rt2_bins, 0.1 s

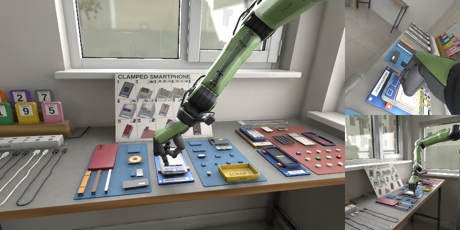R 304 -436 41, 0 0 -100, 100 0 0, 0, tips 21 44 80, 18 47 124, 6 44 74, -10 40 66. Base. Camera 383 94 375, -16 -93 -32, -99 17 2

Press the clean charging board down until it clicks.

0 128 128 126 128 128 128 255 128 128 128 128 128 128 128 128 128 128 128 128 128 128 128
